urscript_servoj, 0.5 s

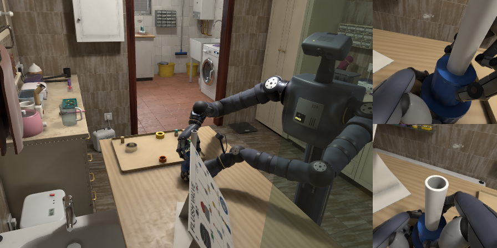R joints 40 49 -32 105 57 -65 53, 593 -213 104, 6 51 -86, 99 -12 0, 48, tips 13 16 124, 25 79 126, 7 79 126, -10 41 57, -21 40 52. L joints 63 4 -85 77 20 -46 114, 594 -197 20, 8 -71 -70, -99 -12 0, 70, tips 16 -8 124, 24 -91 126, 8 -93 125, -10 -43 56, -22 -42 50. Torso joints 671. Base. Camera 1275 635 727, -55 -73 -40, -81 59 4
servoj([0.6994, 0.8525, -0.5611, 1.8404, 0.9917, -1.1370, 0.9228]) # right
rq_move(127) # right
set_thumb([0.013, 0.016, 0.124]) # right
set_index([0.025, 0.079, 0.126]) # right
set_middle([0.007, 0.079, 0.126]) # right
set_ring([-0.010, 0.041, 0.057]) # right
set_little([-0.021, 0.040, 0.052]) # right
servoj([1.0979, 0.0694, -1.4793, 1.3483, 0.3548, -0.8020, 1.9952]) # left
rq_move(69) # left
set_thumb([0.016, -0.008, 0.124]) # left
set_index([0.024, -0.091, 0.126]) # left
set_middle([0.008, -0.093, 0.125]) # left
set_ring([-0.010, -0.043, 0.056]) # left
set_little([-0.022, -0.042, 0.050]) # left
set_torso([0.671])
set_base([0.000, 0.000, 0.0000])

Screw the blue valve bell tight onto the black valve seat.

servoj([0.6656, 0.7127, -0.6006, 2.0184, 0.4246, -1.4918, 1.5872]) # right
rq_move(169) # right
set_thumb([0.022, 0.046, 0.117]) # right
set_index([0.022, 0.063, 0.123]) # right
set_middle([0.005, 0.062, 0.121]) # right
set_ring([-0.010, 0.043, 0.056]) # right
set_little([-0.022, 0.042, 0.051]) # right
servoj([1.0964, 0.0637, -1.4805, 1.3426, 0.3457, -0.8089, 1.9992]) # left
rq_move(109) # left
set_thumb([0.016, -0.053, 0.113]) # left
set_index([0.024, -0.071, 0.126]) # left
set_middle([0.005, -0.065, 0.120]) # left
set_little([-0.021, -0.041, 0.051]) # left
